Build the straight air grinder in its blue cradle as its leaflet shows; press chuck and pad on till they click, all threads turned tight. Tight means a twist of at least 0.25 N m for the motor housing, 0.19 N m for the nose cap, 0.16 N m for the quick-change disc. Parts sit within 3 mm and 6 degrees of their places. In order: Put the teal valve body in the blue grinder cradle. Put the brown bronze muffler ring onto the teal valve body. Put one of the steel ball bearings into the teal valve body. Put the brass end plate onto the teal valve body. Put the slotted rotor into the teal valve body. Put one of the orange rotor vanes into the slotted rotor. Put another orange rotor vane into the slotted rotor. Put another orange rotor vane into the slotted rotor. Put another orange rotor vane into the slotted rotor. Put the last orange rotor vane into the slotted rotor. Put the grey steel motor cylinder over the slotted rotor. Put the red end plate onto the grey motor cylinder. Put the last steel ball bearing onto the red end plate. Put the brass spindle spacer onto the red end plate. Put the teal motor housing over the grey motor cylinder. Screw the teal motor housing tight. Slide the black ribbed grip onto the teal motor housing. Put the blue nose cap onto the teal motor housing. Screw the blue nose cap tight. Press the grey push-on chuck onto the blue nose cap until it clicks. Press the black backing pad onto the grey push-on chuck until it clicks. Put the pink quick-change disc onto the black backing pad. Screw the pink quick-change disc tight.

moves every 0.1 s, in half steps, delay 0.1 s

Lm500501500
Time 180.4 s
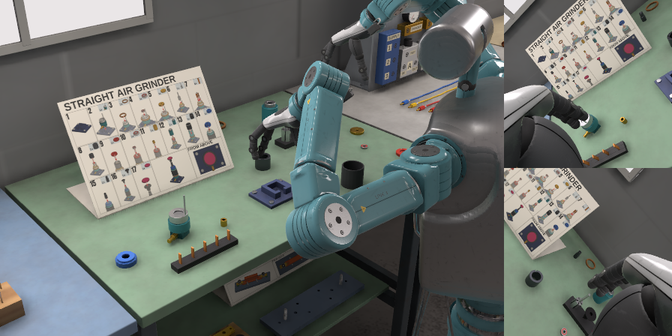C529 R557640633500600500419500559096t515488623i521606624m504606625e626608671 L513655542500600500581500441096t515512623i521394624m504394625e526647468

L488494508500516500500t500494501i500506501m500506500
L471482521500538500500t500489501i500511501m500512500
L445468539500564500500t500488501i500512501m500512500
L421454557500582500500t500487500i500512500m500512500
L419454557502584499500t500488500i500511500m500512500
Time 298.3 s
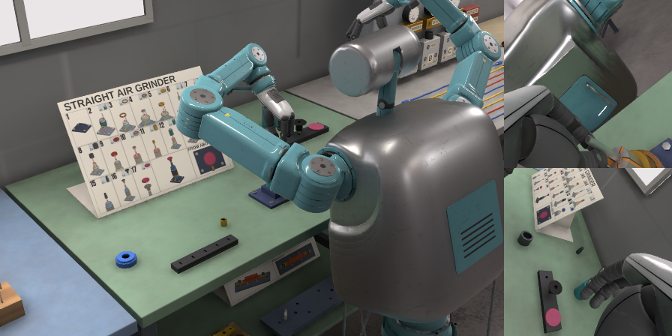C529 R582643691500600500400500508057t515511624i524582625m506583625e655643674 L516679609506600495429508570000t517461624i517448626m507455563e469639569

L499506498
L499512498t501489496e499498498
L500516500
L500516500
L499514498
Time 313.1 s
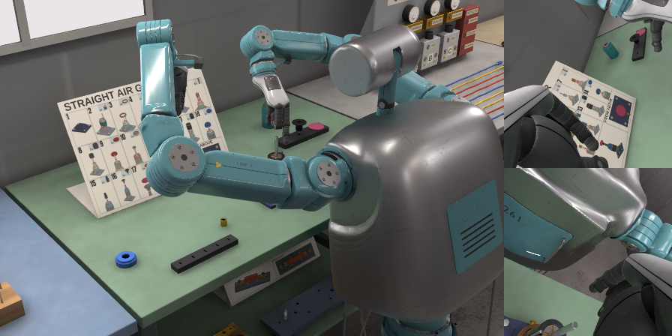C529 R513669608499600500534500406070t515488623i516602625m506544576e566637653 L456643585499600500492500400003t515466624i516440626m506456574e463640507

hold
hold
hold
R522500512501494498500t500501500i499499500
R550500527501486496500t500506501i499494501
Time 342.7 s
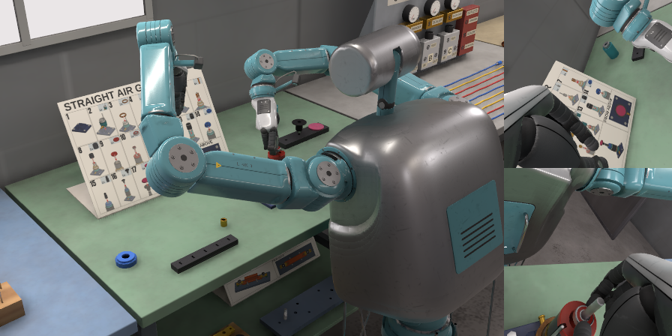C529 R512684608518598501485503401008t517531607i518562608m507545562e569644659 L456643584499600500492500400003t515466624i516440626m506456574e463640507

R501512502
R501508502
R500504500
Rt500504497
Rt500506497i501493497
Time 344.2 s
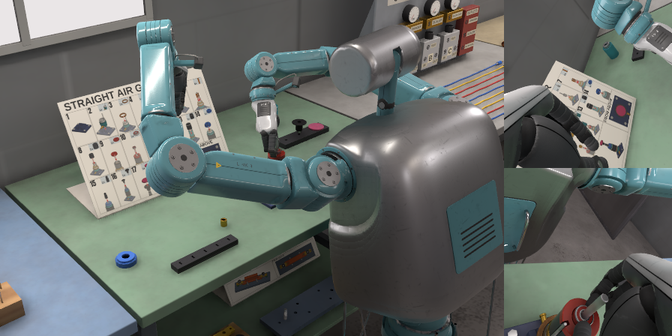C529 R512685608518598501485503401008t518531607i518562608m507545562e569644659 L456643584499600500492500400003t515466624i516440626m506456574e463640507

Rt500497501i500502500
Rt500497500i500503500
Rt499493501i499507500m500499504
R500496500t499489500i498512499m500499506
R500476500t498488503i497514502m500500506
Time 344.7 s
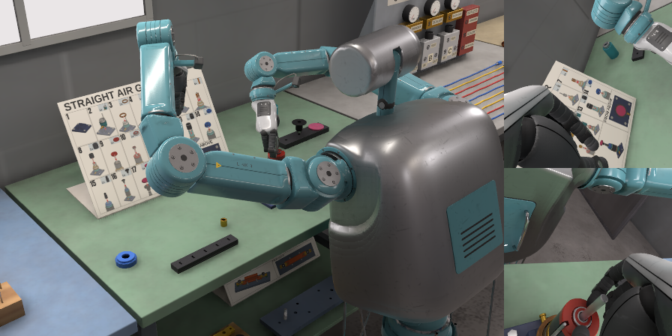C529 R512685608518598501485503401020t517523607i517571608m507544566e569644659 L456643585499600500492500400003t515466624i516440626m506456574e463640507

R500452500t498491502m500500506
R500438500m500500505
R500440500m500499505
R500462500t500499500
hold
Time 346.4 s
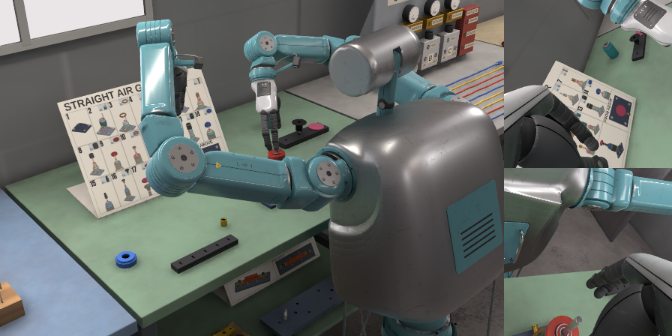C529 R512672608518598501485503401096t516488623i523605624m506604625e568639657 L456643585499600500492500400003t515466624i516440626m506456574e463640507

R499496502501516502500t500505501i500494501m500491500e515486510
R497490505501540504500t500511502i500489501m500488500
R496484514502568506500t500512501i500490500m500488500
R490480522502590508500t499512500i500494499m500488500e580446537
R486476529502604508500t500510500i500493499m500488500e587424520
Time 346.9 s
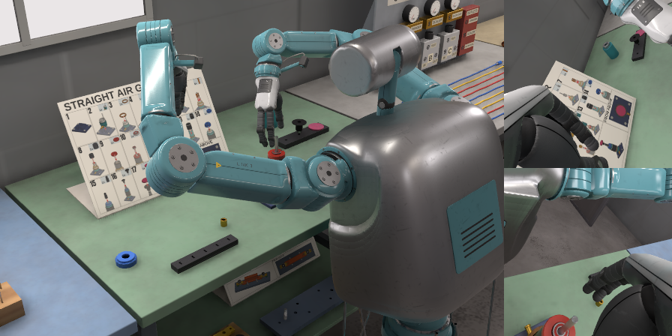C529 R511670609515599496452504413078t516499625i524592626m506591625e579632663 L456643585499600500492500400003t515466624i516440626m506456574e463640507

R484474530502608508500t500511500i500490500m500488500e584408494
R484474530504606507500t500511500i500489500m500488500e570398463
R484476530506604507500t500510500i500489500m500488500e550406444
R482478530507604504500t500510500i500489500m500495500e524430441
R482480530509604502500t500510500i500489500m500495500e494456443
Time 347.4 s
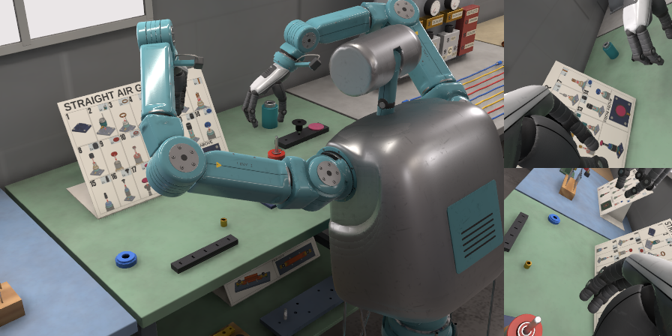C529 R506664617503600492401502489045t515515625i524578626m506572625e595609655 L456643584499600500492500400003t515466624i516440626m506456574e463640507

R480484531510608499500t500508500i500494500e466480449
R479488529510608499500t500504500i500496500e442500452
R481494522508600500500t500502499i500497499m500498499e430516460
R487500514508582498500t500501500i500499500m500499500e430528468
R493504506506556498500e446526478
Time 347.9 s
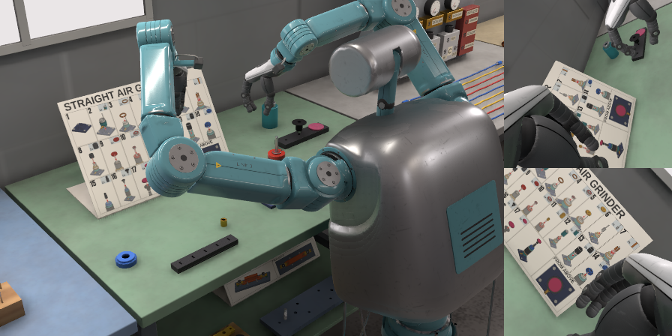C529 R501661624499600498431500572029t515524624i524568625m506569625e582610644 L456643584499600500492500400003t515466624i516440626m506456574e463640507

Re472516489
R500502500502506499500
hold
hold
B500501501
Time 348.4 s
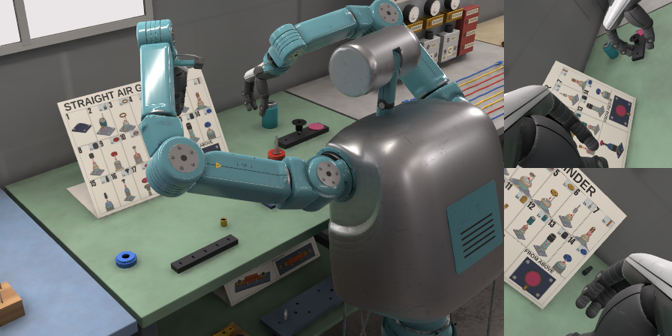C529 R501661625499600501444499583029t515525625i524569626m506569625e578612643 L456643585499600500492500400003t515466624i516440626m506456574e463640507

B496505510
R500500500 B490513527
B483521544
B479527555
B477529560
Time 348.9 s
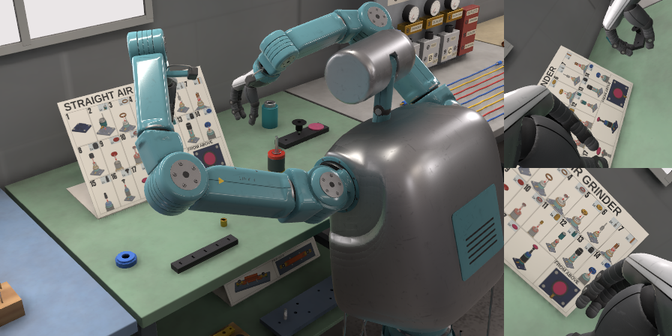C529 R490661602499600500435499576029t515525625i524569626m506569625e565612629 L450643557499600500504500400003t515466624i516440626m506456574e466640481

B478527558
B481523549
B487516534
B494507516
hold
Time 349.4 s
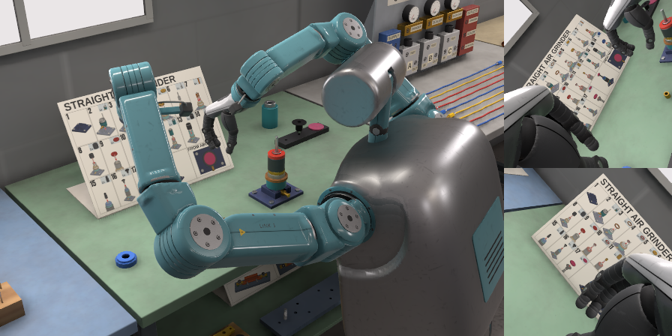C529 R480661570499600501424499565029t515525625i524569626m506569625e550612609 L448643519499600500520500402003t515466624i516440626m506456574e476640447

hold
hold
hold
hold
hold
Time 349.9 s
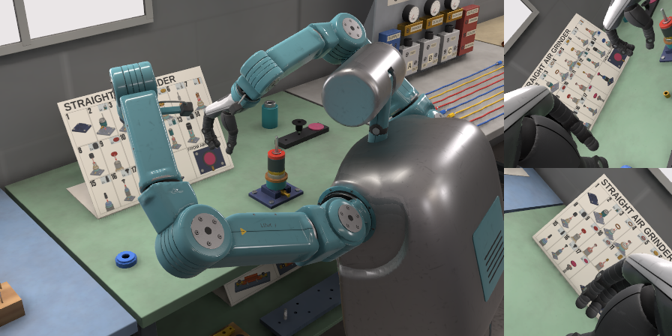C529 R481661572499600500424499565029t515525625i524569626m506569625e550612610 L448643521499600500519500402003t515466624i516440626m506456574e475640448

R500520500e490514509
R501544502e476532517
R501578504e461560532
R499604502499500498500e454578534
R501620502e451594533
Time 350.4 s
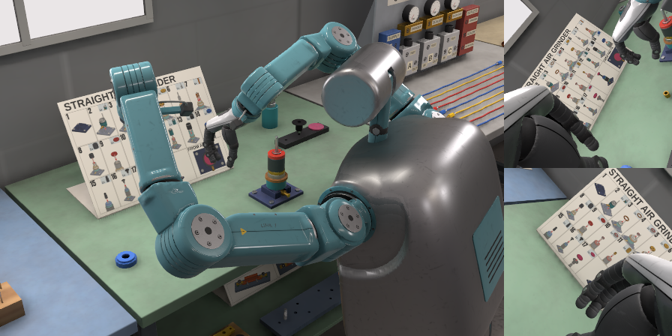C529 R481676572500600500424500565029t515525625i524569626m506568625e543623615 L448643520499600500519500402003t515466624i516440626m506456574e475640448

R501620502500502500500e457590525
R501602502e468584520
R500576500e479564513
R502540499
R500514500
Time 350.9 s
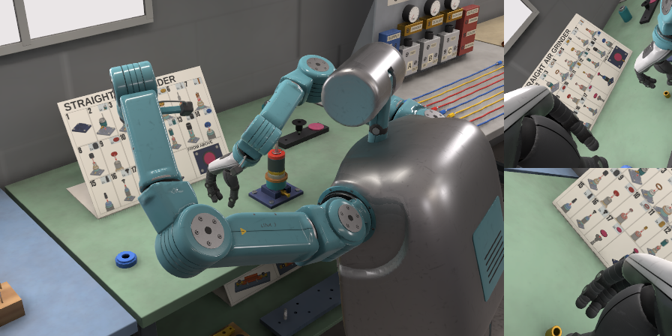C529 R481699572500600500424500565029t515525625i524569626m506568625e535641619 L448643520499600500519500402003t515466624i516440626m506456574e475640448

hold
hold
R500526500499500498500e491536505
R498554501e488556508
R498564501e488564508
R500556500e492558507
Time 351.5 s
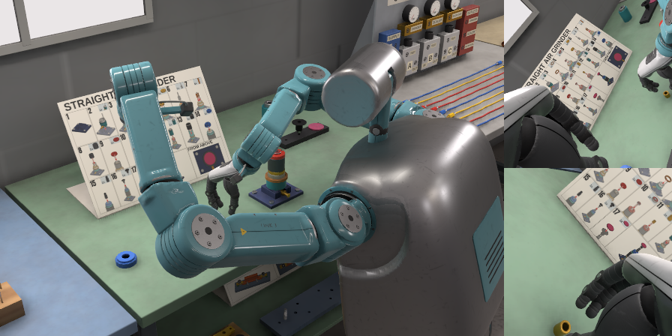C529 R480706572501600500424501565029t515525625i524569626m506568625e533650620 L448643521499600500519500402003t515466624i516440626m506456574e475640448

R500534500e494540502
R500512500e501512504
hold
hold
hold
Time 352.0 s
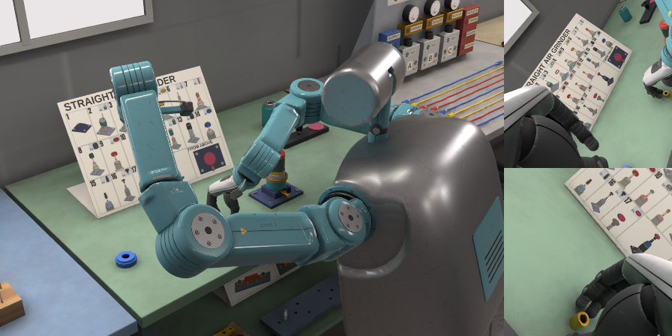C529 R481712572501600500424500565029t515525625i524569626m506568625e533655621 L448643520499600500519500402003t515466624i516440626m506456574e475640448

hold
Rt500504500i500496500m500497500
Rt500509500i500490500m500491500
Rt500505500i500495500m500497500
Rt500506499i500497499m500497499
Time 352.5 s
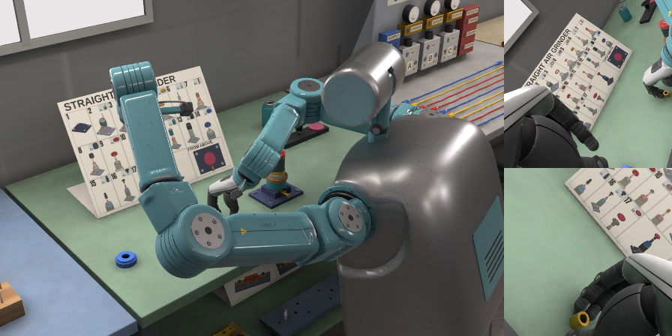C529 R481712572501600500424500565017t515531625i524562626m506563626e533655621 L448643520499600500519500402003t515466624i516440626m506456574e475640448

Rt500502500i500496500m500497500
Rt500505500i500495500m500495500
hold
Rt500503499i500498499m500500499
Rt500506497i499497498m500499498
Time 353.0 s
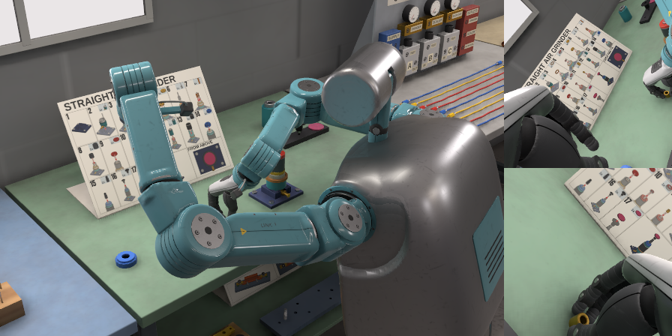C529 R481712572501600500424500565010t515534625i524559626m506559625e533655621 L448643520499600500519500402003t515466624i516440626m506456574e475640448

Rt501508497i499496498m500498498
R500498500500498500500m500497499
R501482502500496500500t501507498i499495499
R506462507500490500500
R518434520500476500500m500497499
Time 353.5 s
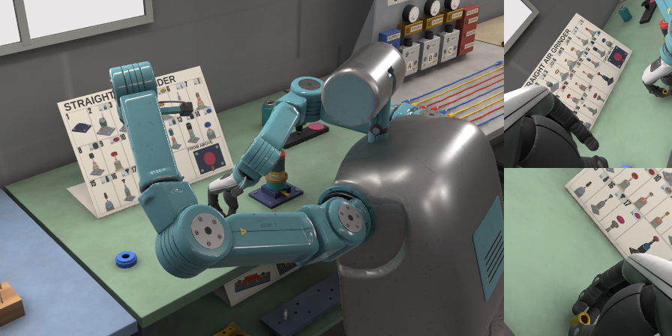C529 R481708573500600500422500563009t515535624i524558625m506559624e534653622 L448643520499600500519500402003t515466624i516440626m506456574e475640448

R534414538500462500500t501508498i499495498
R546402551500456500500m500496499
R554402557499456498500t501510497i499494498e582458587
R559406560499454498500t501511496m500495498e594464585
R560410564499452498500
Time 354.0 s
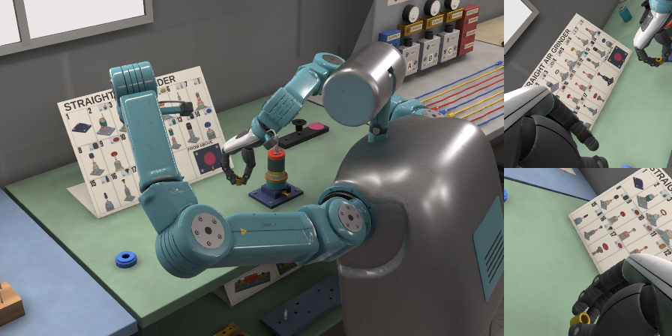C529 R493684586500600500404500530008t515536624i524558625m506559625e552642643 L448643520500600500519500402003t515466624i516440626m506456574e475640448

R564414569499452498500i499493498
R565420571500450500500
R567432572500446500500
R564448569499444498500
R549480552499452498500
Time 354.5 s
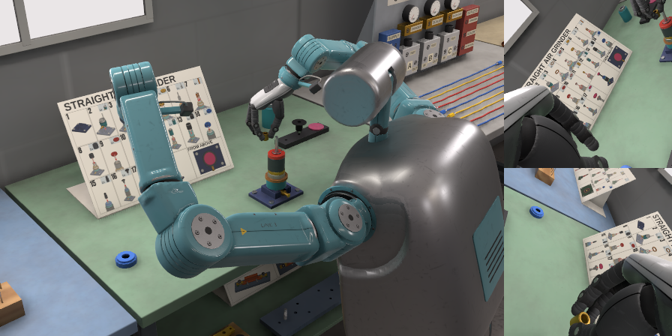C529 R510665604500600501401500483007t515536623i524557625m506559625e578645659 L448643520499600500519500402003t515466624i516440626m506456574e475640448

R528510531499464498500
R512518513499480498500
R504508505t501507499i498496499m500497499
hold
Rt502508498
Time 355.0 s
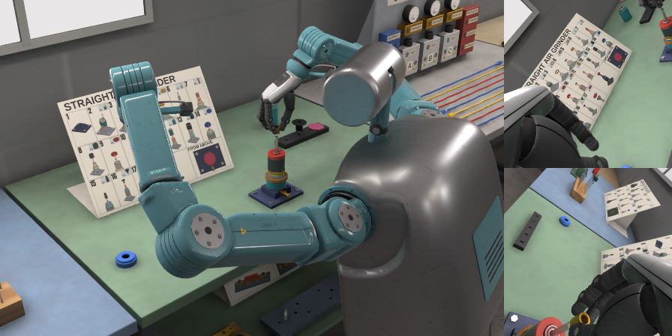C529 R514667608500600500406500467008t515535624i524558626m506559625e584650662 L448643520499600500519500402003t515466624i516440626m506456574e475640448

Ri499495498
R499504498498500501500
R501512498492500502500t501506498
R501526498490500503500t501507498
R502542499
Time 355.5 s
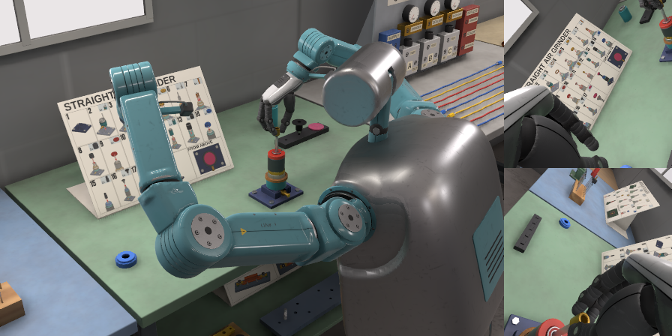C529 R514669607499600496406498467008t516535624i524558625m506559625e585652663 L448643520499600500519500402003t515466624i516440626m506456574e475640448

R500550500
R500550500e514520506
R500538500
R500518500
hold
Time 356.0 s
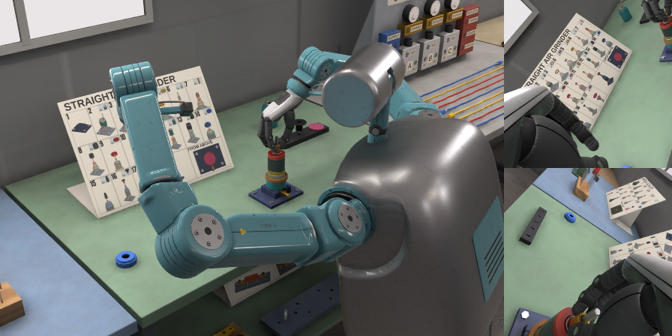C529 R514680608499600496406498467008t516535624i524558625m506559625e588657664 L448643521499600500519500402003t515466624i516440626m506456574e475640448

hold
hold
Rt500506498i499497499m500498499
R500498500t500502500i500499500m500499500
Rt500499500i500501500m500501500
Rt500499500i500501500m500501500
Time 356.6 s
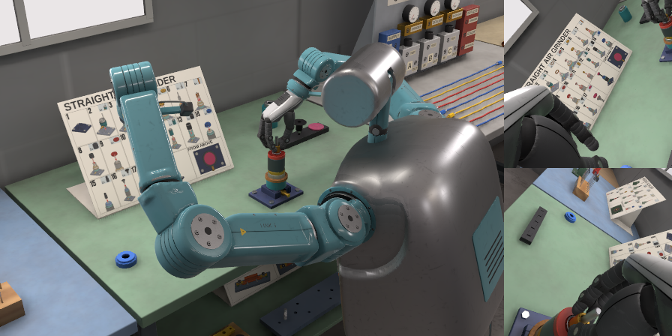C529 R514679608499600496406498467010t516534625i524559626m506559625e588657664 L448643520499600500519500402003t515466624i516440626m506456574e475640448

Rt500498500i500502500m500502500
Rt500498500i500502500m500503500
Rt500495500i500506500m500506500
R500496500t500490500i500511500m500511500
R500476500t500485500i500515500m500515500
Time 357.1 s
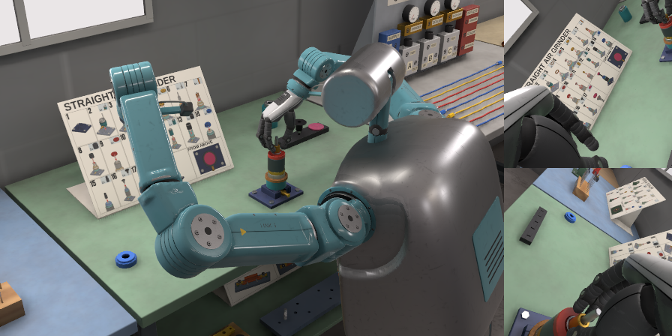C529 R514679607499600496406498467023t515528625i524566626m506567625e588657664 L448643520499600500519500402003t515466624i516440626m506456574e475640448

R501454502t500482500i500517500m500517500
R499442504500504500500t500483500i500516500m500516500
R500444515500508500500m500510500
R500458548500516500500
R499476584502522499500m500501500
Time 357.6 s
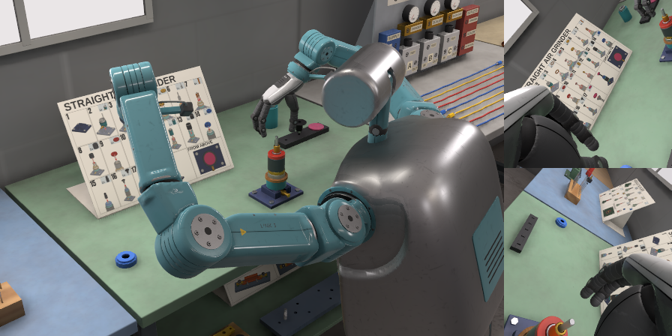C529 R513666612499600496404497473064t515507625i524586626m507587625e587651663 L448643520499600500519500402003t515466624i516440626m506456574e475640448

R501494610502524499500
R500506621502524499500e550510506
R499512625502524499500
R500514627502524499500
R500518627502524499500
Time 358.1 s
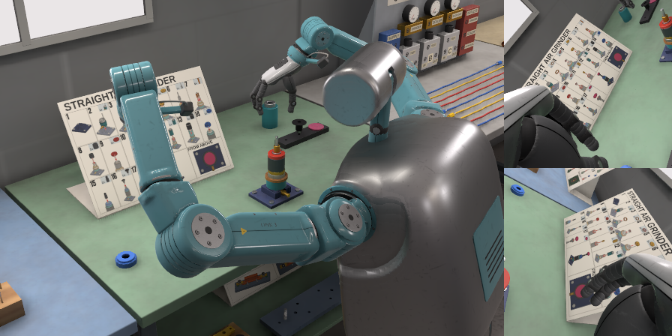C529 R513667643499600497400498494066t515506625i524586626m507587625e599654665 L448643520499600500519500402003t515466624i516440626m506456574e475640448

R499520625502522499500
R499522623502522499500
R499522625504522499500
R499524625504522499500e498502501
R499526623502522499500e494500500
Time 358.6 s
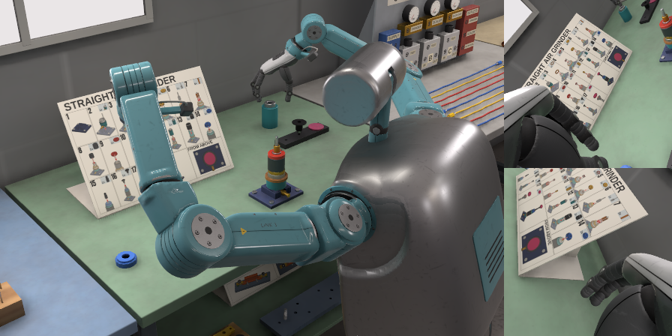C529 R513673676499600498401500514066t515506625i524586626m507587625e601657665 L448643520499600500519500402003t515466624i516440626m506456574e475640448

R499526623502522499500
R499528623504524499500
R498532621504524499500
R497534618504526499500
R497536597504524499500
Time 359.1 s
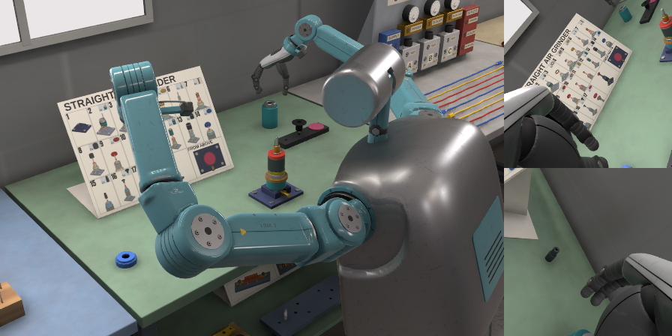C529 R513681708500600498406501534066t515506625i524586626m507587625e592658664 L448643520499600500519500402003t515466624i516440626m506456574e475640448

R497532568504522499500
R498518536
R498506513502506501500
hold
hold
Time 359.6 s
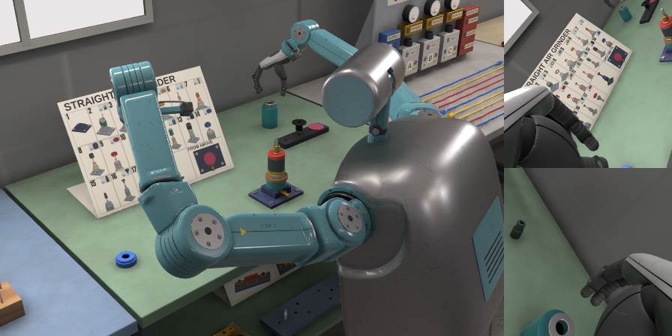C529 R513686717500600500410500544066t515506625i524586626m507587625e587658664 L448643520499600500519500402003t515466624i516440626m506456574e475640448

hold
hold
R497518497
R494536493500498500500
R494544495
R498542499
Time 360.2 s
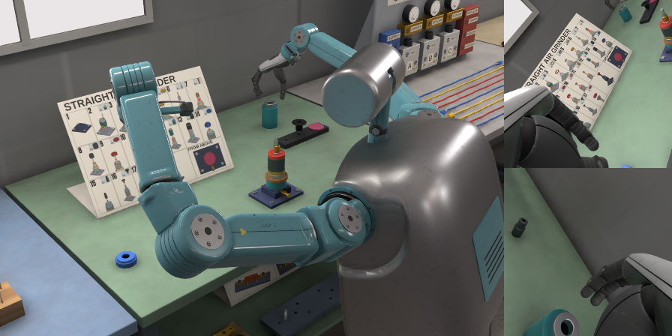C529 R512691716500600500410500543066t515506625i524586626m507587625e588661664 L448643520499600500519500402003t515466624i516440626m506456574e475640448

R500546500
R502548499e511514503
R500532500
hold
R500500500
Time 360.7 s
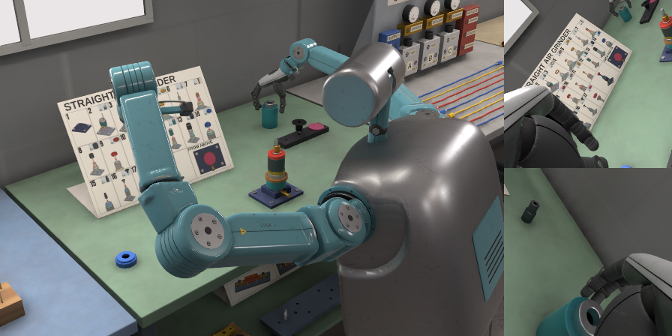C529 R512701716500600500410500543066t515506625i524586626m507587625e590664664 L448643520499600500519500402003t515466624i516440626m506456574e475640448

hold
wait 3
R501500502
hold
hold
hold
